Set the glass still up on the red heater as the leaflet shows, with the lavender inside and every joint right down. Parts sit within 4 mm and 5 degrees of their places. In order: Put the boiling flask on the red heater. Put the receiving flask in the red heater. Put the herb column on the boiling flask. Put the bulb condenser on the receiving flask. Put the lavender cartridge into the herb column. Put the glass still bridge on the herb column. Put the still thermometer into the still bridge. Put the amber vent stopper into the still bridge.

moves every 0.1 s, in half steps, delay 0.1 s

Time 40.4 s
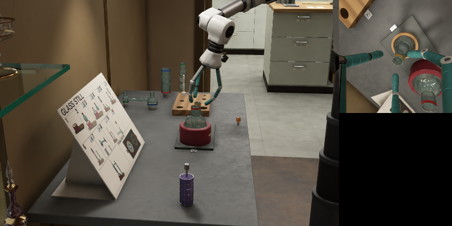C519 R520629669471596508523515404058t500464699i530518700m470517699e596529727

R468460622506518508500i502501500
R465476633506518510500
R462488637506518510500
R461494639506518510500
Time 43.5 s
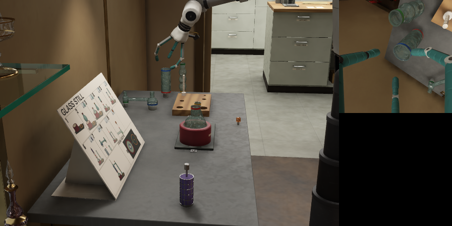C519 R489615778460583540470529409075t500456699i538522699m462522699e601525729

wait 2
R505514497500502502500
R507534498t500503500i498499500m502499500
R505554497498502501500t500505500i496498500m504498500
R505564497t500505500
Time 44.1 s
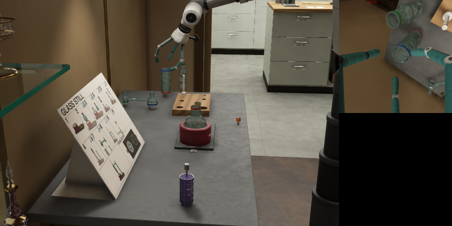C519 R489618778460582540469529409073t500458699i537521700m463522699e601526729

R502558499t500504500i496498500m504498500
R502548499t500504499i494497499m505497499
R501528496t500501500i499499500m501499500
R503514497m500500501
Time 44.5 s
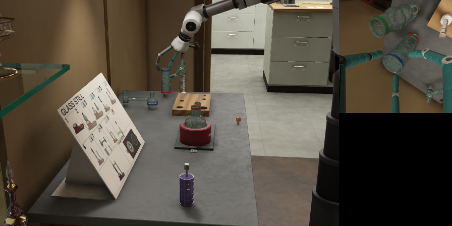C519 R489627778460583539468528409060t500464699i531518699m468518699e598530727

Rm499500501
Rt500502500i498499500m502499500
Rt500508500i492496500m507496500
Rt500501500i498499500m503499500
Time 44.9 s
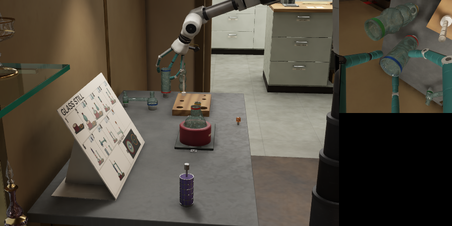C519 R489629778460583539468528409060t500464699i531518699m468518700e597531727

Rt500506499i493496498m508495498
Rt500503500i497498500m503498500
Rm504498500
Rt500501500i498498500m503498500
Rt500505499i492495498m509495498
